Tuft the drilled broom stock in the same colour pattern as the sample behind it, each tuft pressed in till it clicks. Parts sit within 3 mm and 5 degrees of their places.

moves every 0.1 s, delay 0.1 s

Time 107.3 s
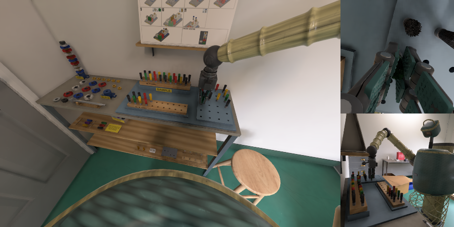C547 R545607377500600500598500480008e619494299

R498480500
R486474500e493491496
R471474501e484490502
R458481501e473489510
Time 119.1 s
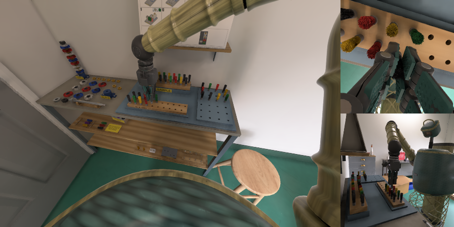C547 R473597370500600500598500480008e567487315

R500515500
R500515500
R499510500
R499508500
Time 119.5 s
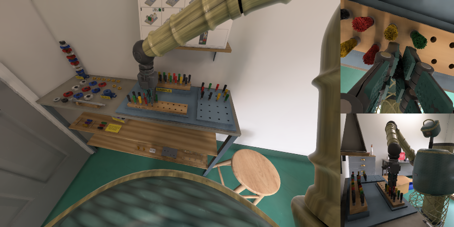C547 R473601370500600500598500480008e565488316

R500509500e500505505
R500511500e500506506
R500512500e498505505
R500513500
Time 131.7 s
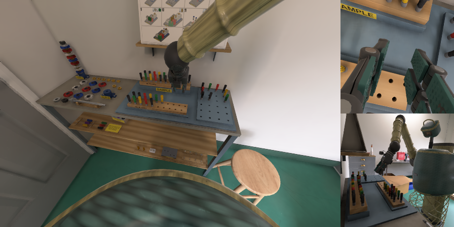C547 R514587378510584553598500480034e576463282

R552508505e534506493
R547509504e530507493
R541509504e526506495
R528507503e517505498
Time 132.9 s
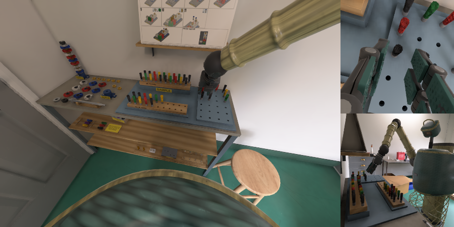C547 R546594381511584553598500480034e598468278

R502525512e495510522
R502532515e495514527
R503528513e495513525
R502518508e497509517
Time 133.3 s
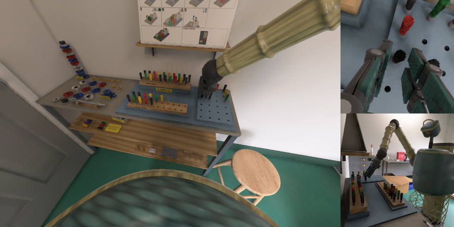C547 R547604386511584553598500480025e596471286

R500509504
R500503501
hold
hold
R500500500500500500475
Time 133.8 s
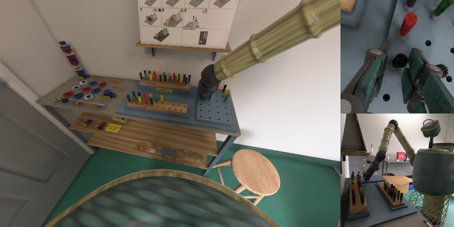C547 R548608387511584553598500480025e595474291

hold
hold
hold
hold
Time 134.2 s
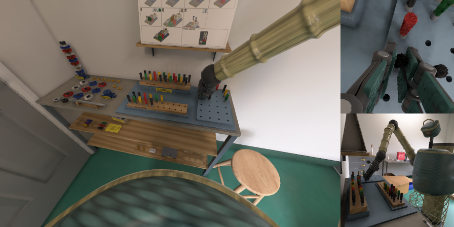C547 R548608387511584553598500480013e595474291

hold
R499490500
R497480499
R488472496
R476470492e491488485
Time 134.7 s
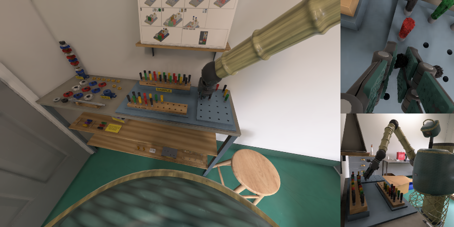C547 R547604387511584553598500480013e595472288

R463475489e482488490
R454482486e473489495
R450487486e469490498
R450489485e468492500
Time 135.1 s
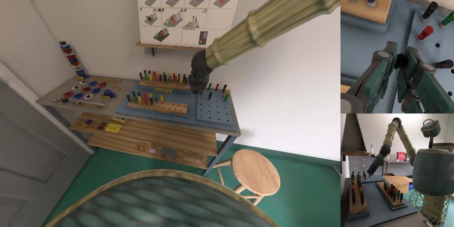C547 R532593383511584553598500480013e587467283

R450490485e468492499
R450490485e468494499
R449491485e468495500
R449492485e468496500
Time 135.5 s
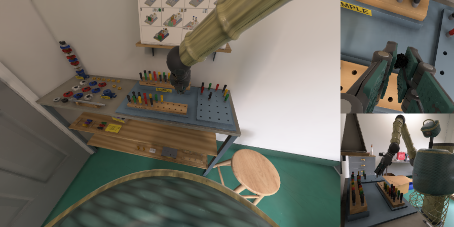C547 R511588376511584553598500480013e572463282

R450498485e465498502
R452507485e462501505
R462519488e462504508
R474528492e465506510
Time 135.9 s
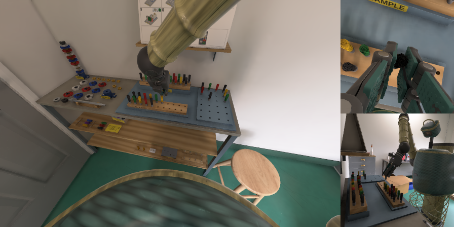C547 R489588369511584553598500480013e556462283

R486525496e476506510
R495518498e487505507
R499511499e498505508
R501506500e506506510
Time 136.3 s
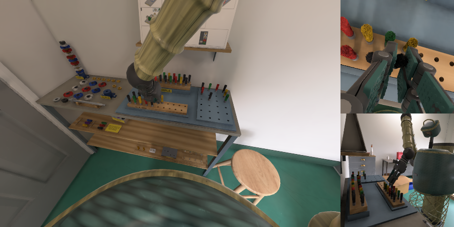C547 R481598367511584553598500480013e545464287

R501503500e510506511
R500502500e510506510
R499501500e506504506
hold
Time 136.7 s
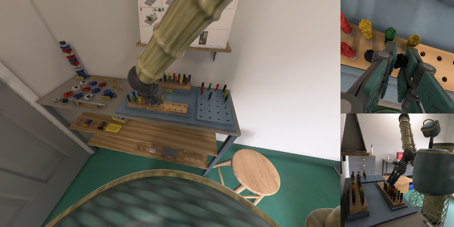C547 R481600367511584553598500480013e548467292

R500500500
hold
hold
hold
R500504500
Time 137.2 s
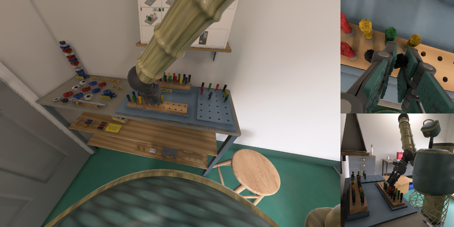C547 R481600367511584553598500480013e549467292

R499508500
R499510500
R500508500
R500506500
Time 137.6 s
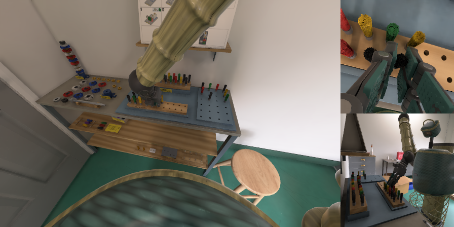C547 R481604367511584553598500480013e547468293

R500504500
R500502500
hold
hold
R500506500
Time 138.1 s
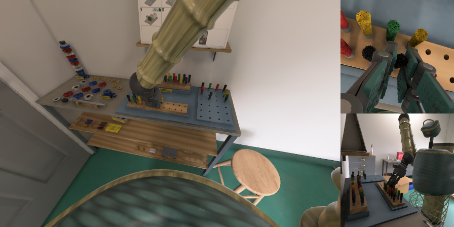C547 R481605367511584553598500480013e545468293

R500512500e494505507
R500513500
R500514500
hold
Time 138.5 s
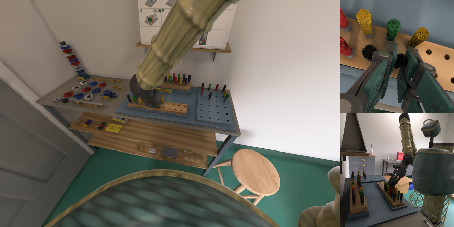C547 R481606367511583554598500480013e544469294

hold
R501507500
R501501500498500500510
R500499500498500500507
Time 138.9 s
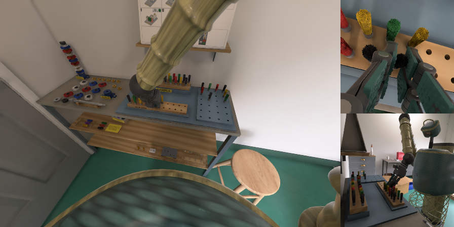C547 R481606367511583554598500480013e544469294

hold
hold
hold
hold
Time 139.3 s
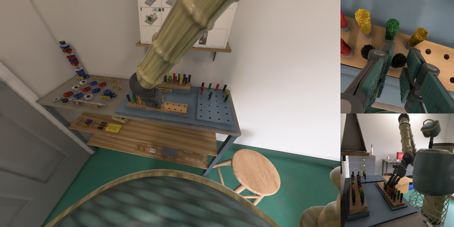C547 R481605367511584553598500480020e545469294

R500490500
R501479500e513494492
R503465500e522491487
R507458502500500500514e529490484
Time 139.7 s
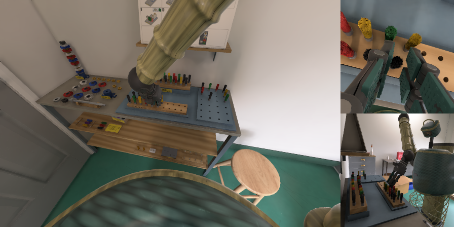C547 R481599367511584553598500480020e548467292

R522463508e537492487
R537476515e542497491
R547489519e542501495
R550499519e539504498
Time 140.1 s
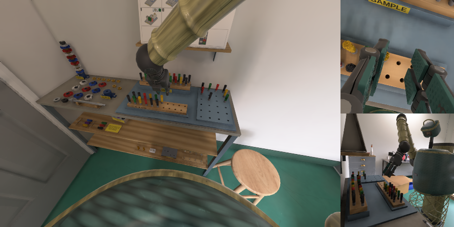C547 R493585372511584553598500480034e563464286

R550503519e536505500
R550506519e535507500
R550506519e535508500
R550506519e534510499
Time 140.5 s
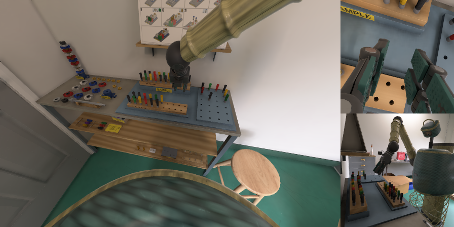C547 R515587380511584553598500480034e581467286

R549505519e533510499
R549506519e533511499
R546507518e529511499
R539508515e524511499
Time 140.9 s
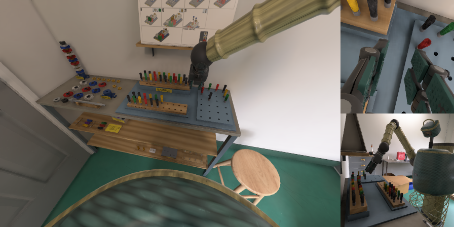C547 R537590389511584553598500480034e596471286

R527507510e516508500
R517505506e509505501
R509504504e504502502
R505504502e501501502
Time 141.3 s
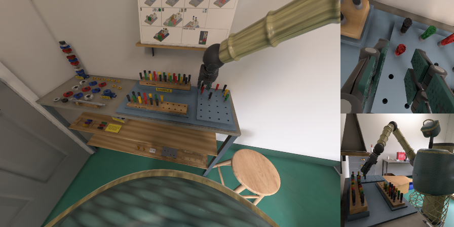C547 R548593393511584553598500480034e605475286

R502503501e500501501
R500502500e500501501
Re500500501
hold
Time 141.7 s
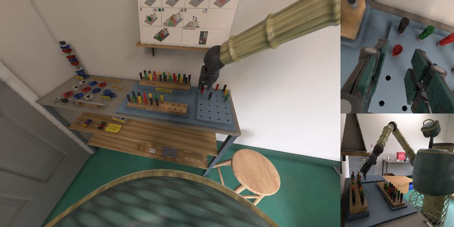C547 R549594393511584553598500480034e605476287

hold
hold
R501512506501500500491
R502524511
R502530514e496514523
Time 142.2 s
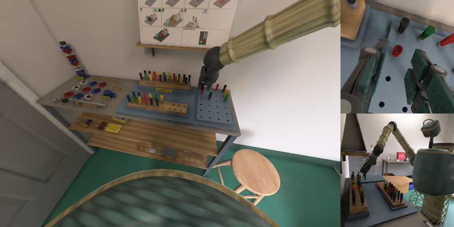C547 R549596394511584554598500480034e604476289

R502528513e497515522
R502519508500500500500e498511514
R501509504
hold
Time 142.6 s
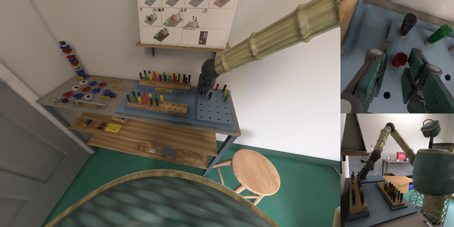C547 R550608399511584553598500480025e602482297

hold
R500500500500500500475
hold
hold
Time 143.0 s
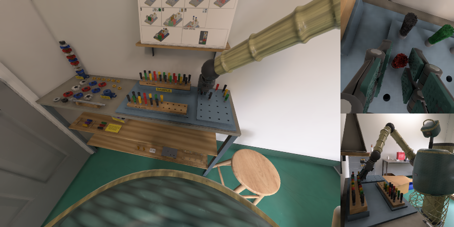C547 R550608400511584553598500480024e602482297

hold
hold
hold
R500491499
R498482499
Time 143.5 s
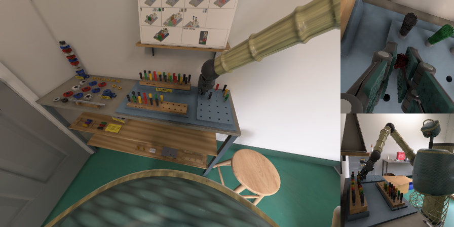C547 R550608400511584553598500480013e602482297

R489475495
R478474490e492487489
R466481484e483487493
R459492480e474488499
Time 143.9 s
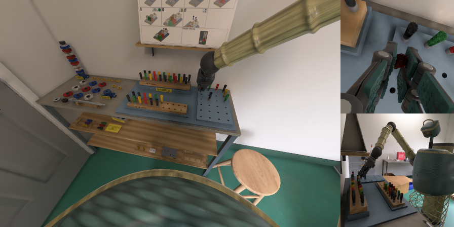C547 R545599397511584553598500480013e601478292

R455498479e468489502
R454500479e467490502
R454501478e467492503
R454501478e467493503
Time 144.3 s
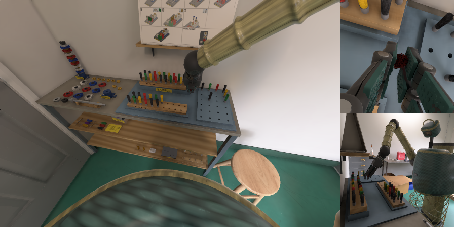C547 R527597388511584554598500480013e588472292

R454501479e467493502
R456502480e467495502
R462503482e471497503
R469504485
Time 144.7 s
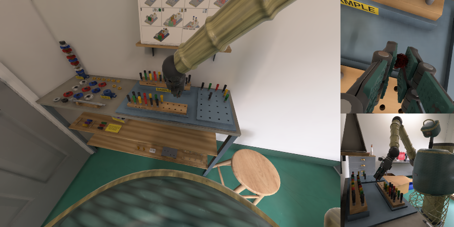C547 R507597379511584554598500480013e573469293

R478504490
R486504494
R492503496
R496503498
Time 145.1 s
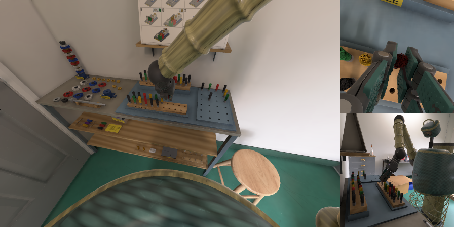C547 R496599374511584553598500480013e564469294

hold
R500502500
hold
hold
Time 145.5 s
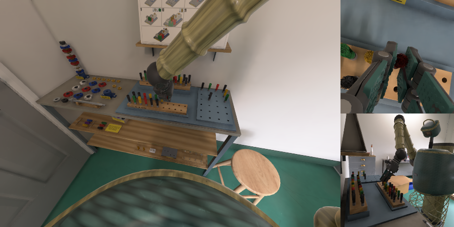C547 R495600373511584553598500480013e562469294

hold
R499505499
R498509499
R499510500
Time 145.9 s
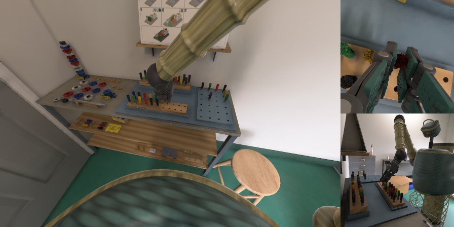C547 R495602373511584553598500480013e561469295

R500508500e499504506
R500506500
R500505500
hold
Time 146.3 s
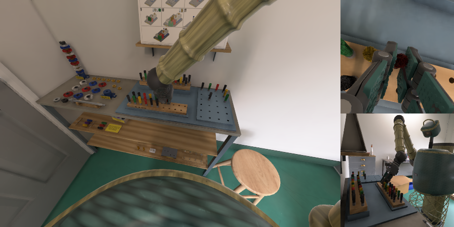C547 R495605373511584553598500480013e560470297

hold
hold
R500506500
R500511500
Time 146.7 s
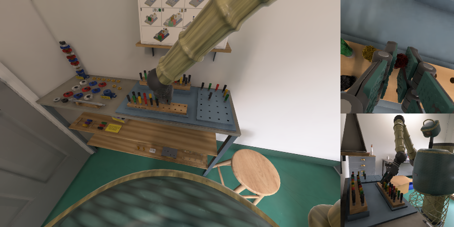C547 R495605373511584553598500480013e560471297

R500513500
R500514500
hold
hold
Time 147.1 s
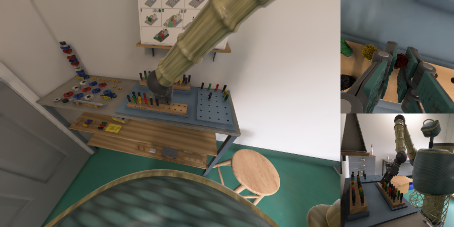C547 R495606374511583555598500480013e558471297

R500507500
R500501500498500500510
R500500500498500500507
R500499500
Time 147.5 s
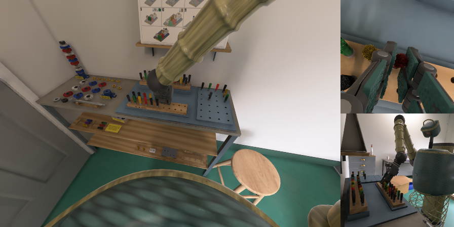C547 R495605373511584554598500480020e559470296

hold
hold
hold
R500490500e506498496
R500479500e512495491
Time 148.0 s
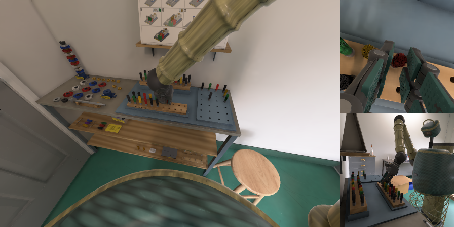C547 R495605373511584553598500480020e559470297

R503465500e519490484
R508457500500500500514e526489479
R524462500e536491477
R541475500e543495478
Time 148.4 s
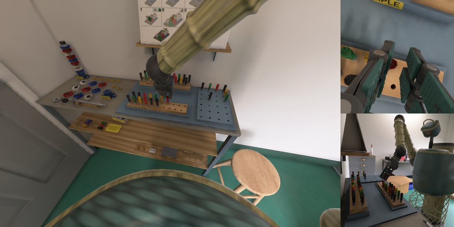C547 R497592373511584553598500480022e568467290

R551488501e545498481
R554498500e544502484
R554504500e542504485
R554505500e540506484
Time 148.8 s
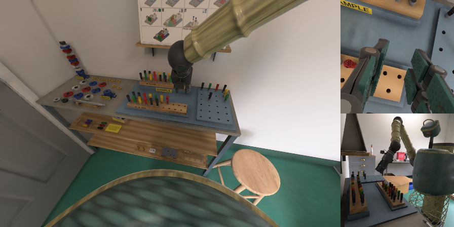C547 R517585373511584553598500480034e587466282

R555505501e540508483
R554505500e540509483
R553505500e539510482
R554505500e539511481
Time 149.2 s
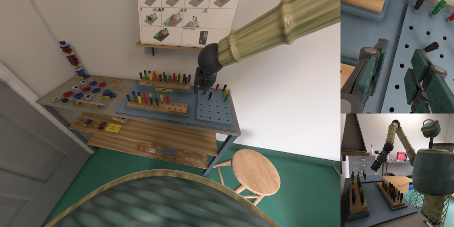C547 R541587374510584553598500480034e606469274

R554505500e538513480
R554505500e537514480
R549506500e532514482
R542507501e527514484
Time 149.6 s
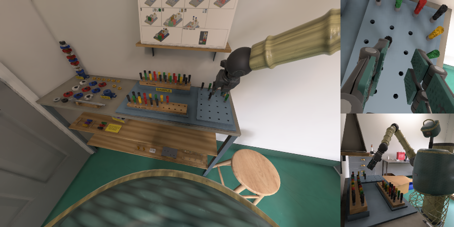C547 R565590374510584553598500480034e623475266

R530507501e519511490
R520506500
R510504500
R504503500
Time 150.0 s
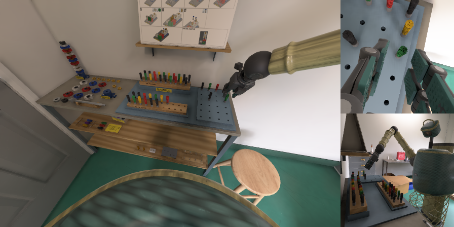C547 R579593374510584553598500480034e633480260

R502503500
R501502500
hold
R500500500
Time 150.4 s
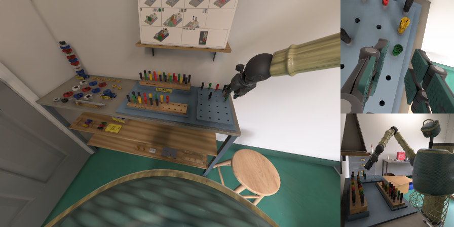C547 R581594374511584553598500480034e633481261

hold
hold
R500512506500500500491
R502524511
R502530514e500512525
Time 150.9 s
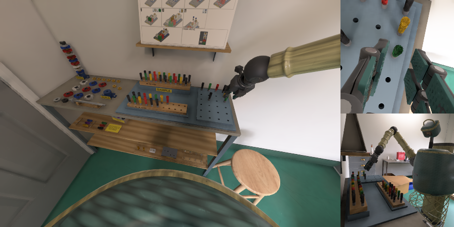C547 R581598376511584553598500480028e633481263

R502528512e502514524
R501519508
R501509504501500500500
R500502501
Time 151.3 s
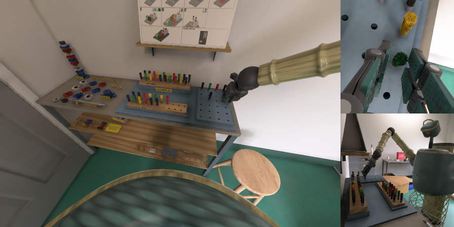C547 R582608380511584553598500480025e633486272

hold
hold
R500500500500500500475
hold
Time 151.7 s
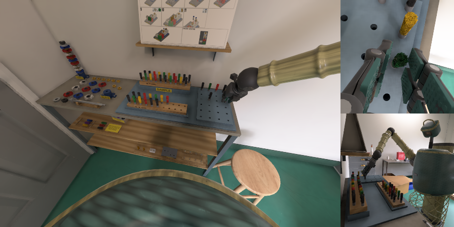C547 R582608380511584553598500480025e633487273

hold
hold
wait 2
R499490500
R497480499
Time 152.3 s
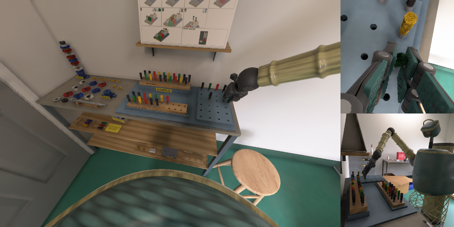C547 R582608380511584553598500480013e633487273

R484473497
R469473495
R456481494e474483506
R448491492e470485515
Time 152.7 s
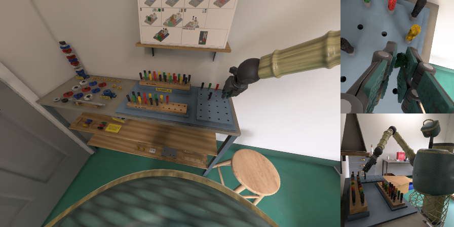C547 R575598379511584554598500480013e628480269

R446497492e466486518
R445498491e463487518
R445499491e462488518
R445499491e461489518
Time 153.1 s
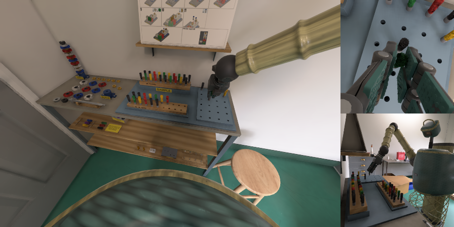C547 R552595375512584553598500479013e613474276

R445499491e460491517
R445499491e459492516
R445499492e459493515
R446499492e458495514
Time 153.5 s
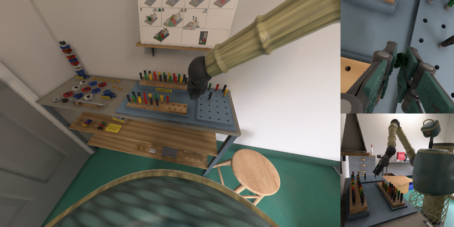C547 R528595371512584553598500479013e595469283

R446500492e458496512
R446501491e457497512
R449503492e459499512
R455506493e463502512
